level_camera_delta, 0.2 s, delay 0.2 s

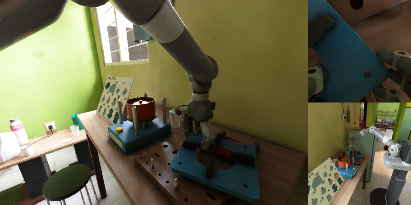R 161 317 517, -1 99 10, -23 -10 97, 90, tips 0 -59 176, 30 33 178, 0 55 178, -30 32 178. Base. Camera 400, -2 28 96, 100 7 0

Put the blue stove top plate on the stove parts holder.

R501524499501500500485t500534495i500481495m500481498r500482495 B500500500
